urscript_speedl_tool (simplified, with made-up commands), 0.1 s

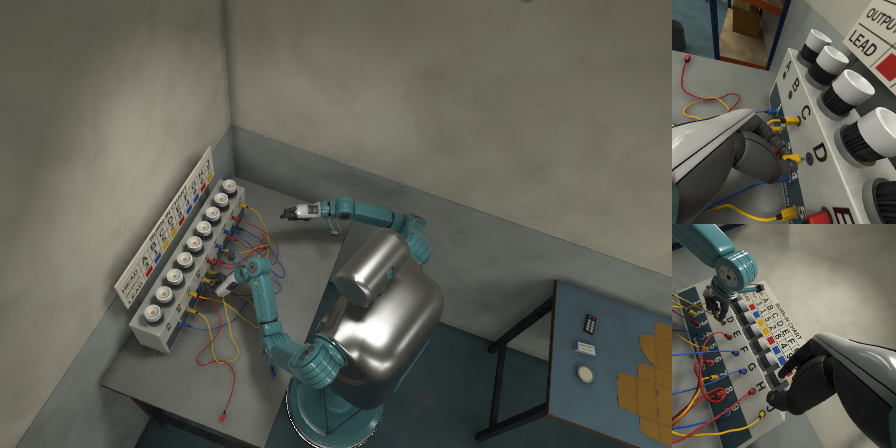R 16 1479 982, -69 70 18, -72 -63 -27, 13, tips 15 27 124, 16 66 126, 6 44 74. L -248 1582 752, -71 51 48, 28 -42 86, 0, tips 15 -38 124, 16 -59 125, 7 -45 63. Base. Camera 1726, 11 83 54, 99 -14 0

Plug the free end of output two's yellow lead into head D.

right: speedl(in_tool([0.000, 0.000, 0.000, 0.00, 0.00, 0.00]), a=5)
right: rq_move(221)
right: set_thumb([0.000, 0.000, 0.000])
right: set_index([0.000, 0.000, 0.000])
right: set_middle([0.000, 0.000, 0.000])
left: speedl(in_tool([0.009, 0.008, 0.018, 0.12, 0.02, -0.06]), a=5)
left: rq_move(255)
left: set_thumb([0.000, 0.000, 0.000])
left: set_index([0.000, 0.000, 0.000])
left: set_middle([0.000, 0.000, 0.000])
set_base([0.000, 0.000, 0.00])
